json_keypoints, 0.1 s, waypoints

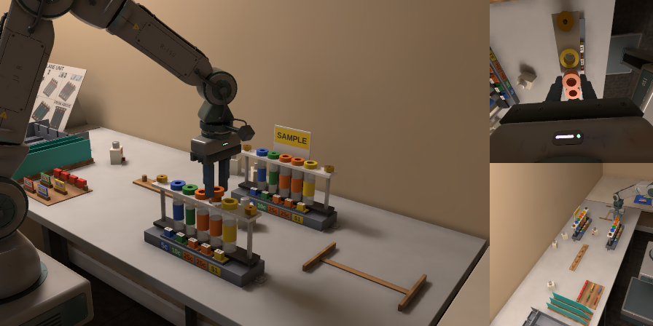R 459 -184 180, 0 0 -100, -100 1 0, 34. Base. Camera -259 -829 582, 74 58 -33, 62 -78 2
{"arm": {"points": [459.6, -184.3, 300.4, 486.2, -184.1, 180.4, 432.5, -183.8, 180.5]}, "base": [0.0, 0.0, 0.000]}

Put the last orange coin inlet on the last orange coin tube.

{"arm": {"points": [459.6, -183.8, 299.9, 481.7, -183.5, 179.9, 437.1, -183.2, 180.0]}, "base": [0.1, 0.0, -0.001]}
